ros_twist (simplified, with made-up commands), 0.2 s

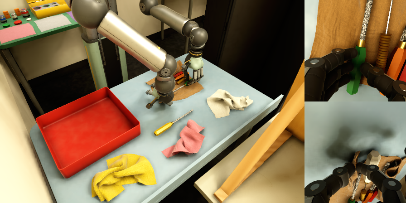R 434 11 27, -40 31 -86, -91 -24 34, 0, tips 0 -9 146, 23 78 145, 0 8 148, -23 84 142. L 408 212 30, 0 -7 -100, -99 -12 1, 8, tips 0 16 144, 23 -6 145, 0 -10 145, -23 -13 146. Base. Camera 974 -440 714, -58 41 -70, 60 80 -2

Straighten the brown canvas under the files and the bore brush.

right_twist: {linear: {x: -0.004, y: -0.008, z: 0.003}, angular: {x: 0.00, y: 0.00, z: 0.00}}
right_gripper: {position: 0.000}
right_thumb: {thumb_x: 0.000, thumb_y: 0.000, thumb_z: 0.000}
right_index: {index_x: 0.000, index_y: -0.007, index_z: 0.000}
right_middle: {middle_x: 0.000, middle_y: 0.000, middle_z: 0.000}
right_ring: {ring_x: 0.000, ring_y: -0.014, ring_z: 0.008}
left_twist: {linear: {x: 0.000, y: 0.037, z: 0.004}, angular: {x: 0.00, y: 0.00, z: 0.00}}
left_gripper: {position: 0.006}
left_thumb: {thumb_x: 0.000, thumb_y: 0.008, thumb_z: 0.005}
left_index: {index_x: 0.000, index_y: -0.006, index_z: 0.003}
left_middle: {middle_x: 0.000, middle_y: -0.006, middle_z: 0.002}
left_ring: {ring_x: 0.000, ring_y: -0.005, ring_z: 0.000}
cmd_vel: {linear: {x: 0.000, y: 0.000}, angular: {z: 0.00}}
